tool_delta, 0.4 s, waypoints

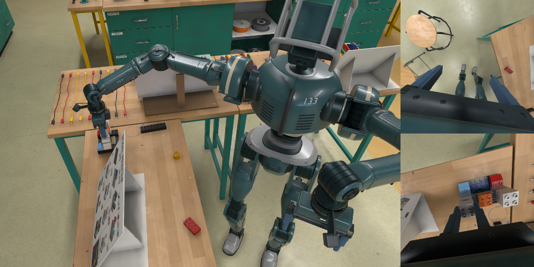R -414 925 973, 0 100 -1, -22 1 98, 31. L 270 673 358, 0 100 0, -90 0 43, 110. Base. Camera 1044, 1 69 72, 100 -1 0

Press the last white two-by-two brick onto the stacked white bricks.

R501498506500500500470 B500500500
